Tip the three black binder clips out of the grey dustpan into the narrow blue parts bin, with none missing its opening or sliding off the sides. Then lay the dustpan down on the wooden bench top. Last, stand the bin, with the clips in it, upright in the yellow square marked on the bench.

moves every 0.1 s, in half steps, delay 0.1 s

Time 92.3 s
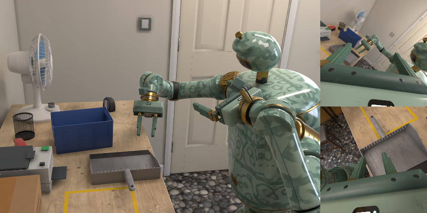C523 R492652544493571430400499510042e521643644 L538583474450506586579462549110e595642405

R447494536500538500500
R447492536500538500500
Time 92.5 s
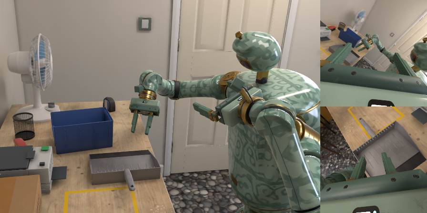C523 R486652548483571431403500524042e523642646 L538583474450506586579462549110e595642405

R447492536500538500500
R447490538502538501500
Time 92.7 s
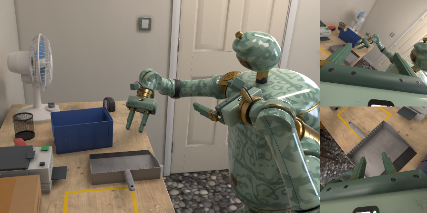C523 R481651552474571434407500537042e524641647 L538583474450506586579462549110e595642405

R449492537502536501500
R451492538499536502500
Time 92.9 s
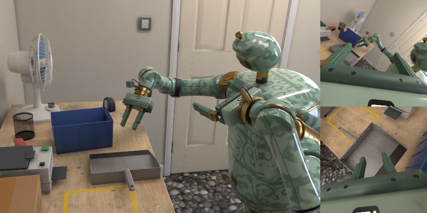C523 R475650556465571439413500549042e524640648 L538583474450506586579462549110e595642405

R451492539499538502500
R451492539500538500500
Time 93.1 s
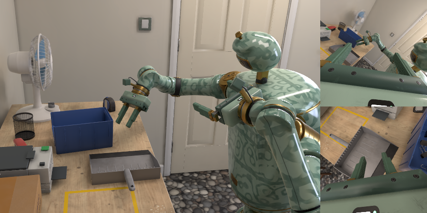C523 R468650561455571445423500563042e525639649 L538583474450506586579462549110e595642405

R449492539500538500500
R451492539500538500500
